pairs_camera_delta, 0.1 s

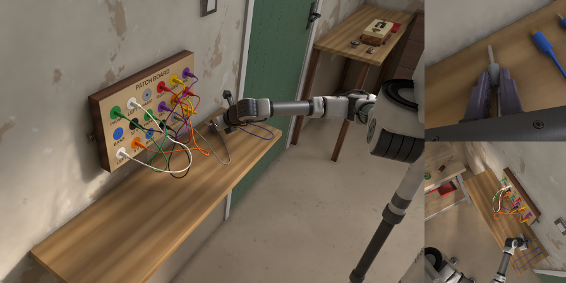R 7 -54 1315, -48 21 85, 78 -35 52, 13. Base. Camera 1608, 5 -79 -61

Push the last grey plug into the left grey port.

position x=+1 y=-2 z=-1 rotation rx=+0.0 ry=+0.3 rz=-0.2 grip=-13 | base forward=+0 left=+0 turn_left=+0.0
